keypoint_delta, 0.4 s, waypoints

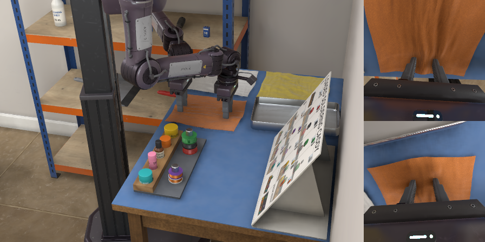R 121 961 1557, 0 100 0, -33 0 -94, 36. L -39 961 1613, 0 100 0, -33 0 -94, 34. Base. Camera 1755, -2 54 84, 100 4 0

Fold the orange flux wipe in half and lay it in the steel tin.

R500502500497499494501499503 L500503501501501504497500496 B500500500
